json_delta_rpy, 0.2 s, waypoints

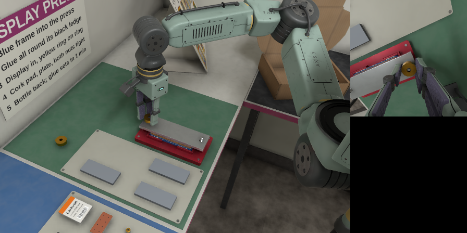R 663 70 62, 0 1 -100, 99 -11 0, 28. Base. Camera 222 516 661, 45 -57 -69, -75 -66 6

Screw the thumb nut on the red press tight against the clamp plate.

{"arm": {"position": {"x": 0.1, "y": 0.0, "z": 0.0}, "rotation": {"roll": 0.0, "pitch": 0.0, "yaw": -1.5}, "grip": 0.32}}
